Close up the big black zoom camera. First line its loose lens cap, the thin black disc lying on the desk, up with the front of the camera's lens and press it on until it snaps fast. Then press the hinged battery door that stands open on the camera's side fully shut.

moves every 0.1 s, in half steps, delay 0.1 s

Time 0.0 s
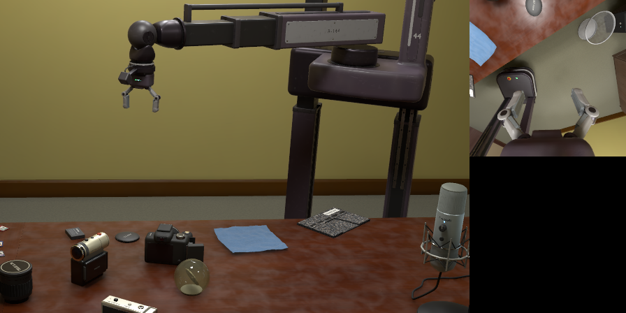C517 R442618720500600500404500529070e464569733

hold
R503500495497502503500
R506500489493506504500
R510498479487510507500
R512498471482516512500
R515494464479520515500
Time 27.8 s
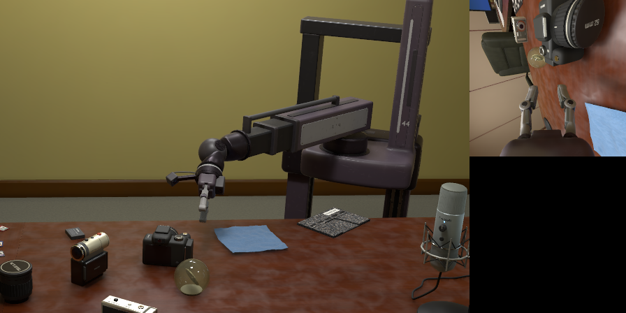C517 R487663662492550414504587550038e508639722

R500496508
hold
hold
hold
hold
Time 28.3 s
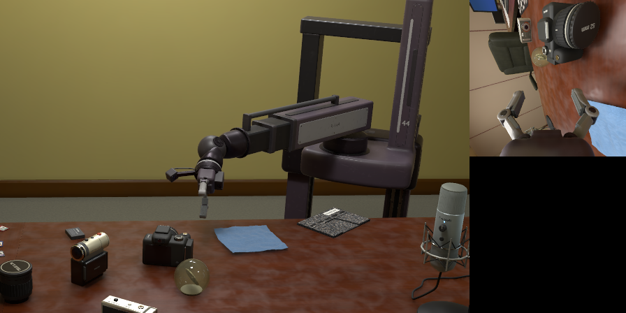C517 R486661665493547412504588547070e508639726

hold
hold
hold
hold
hold
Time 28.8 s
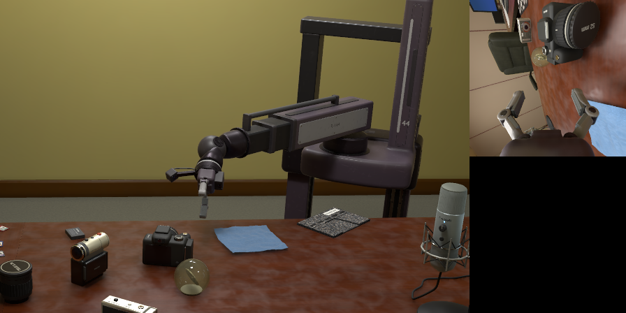C517 R486661665493547412504588547070e508639726

done
